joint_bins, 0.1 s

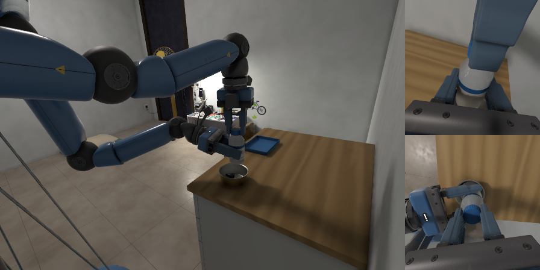R joints -32 68 34 0 -102 151, 645 143 173, 0 0 -100, 88 -48 0, 31. L joints 5 6 100 51 -48 129, 654 139 107, 82 -51 -26, -52 -85 0, 48. Torso joints 525. Camera 501 -415 386, 7 93 -36, 99 -11 -8

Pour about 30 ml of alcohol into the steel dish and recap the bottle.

128 128 127 128 128 87 67 130 129 126 132 124 124 113 128
